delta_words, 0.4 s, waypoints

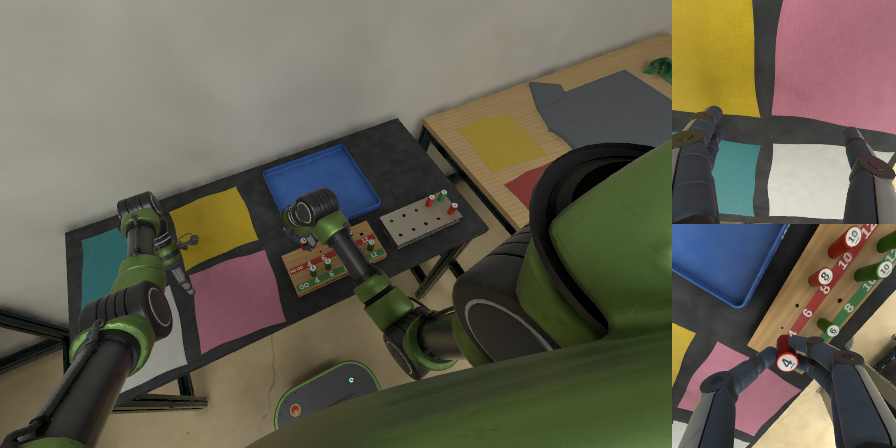R -94 808 410, 5 100 -1, 90 -5 -43, 12, tips 0 -15 145, 12 14 146, -12 14 146. L -443 860 347, 0 100 0, 43 0 -90, 126, tips 0 75 145, 12 -74 147, -12 -74 147. Base. Camera 945, 0 86 50, 100 0 0

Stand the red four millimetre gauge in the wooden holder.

R left 2 down 41 tipaway 0 close 12t500513495i500487495m500489496 L right 0 B500500500
